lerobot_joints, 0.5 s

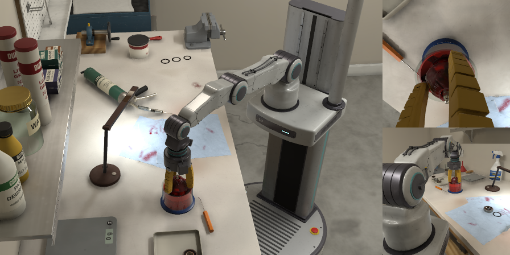R joints 2 73 27 79 -31, 661 -24 81, 1 0 -100, 48 -88 0, 63. Torso joints 577. Camera 1615 813 1326, -61 -50 -62, -64 77 1
{"j1.pos": 2.4, "j2.pos": 73.2, "j3.pos": 27.0, "j4.pos": 79.3, "j5.pos": -31.2, "grip.pos": 62, "t1.pos": 577.3}

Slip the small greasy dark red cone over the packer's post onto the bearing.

{"j1.pos": 2.3, "j2.pos": 71.9, "j3.pos": 25.6, "j4.pos": 81.7, "j5.pos": -31.1, "grip.pos": 65, "t1.pos": 577.4}
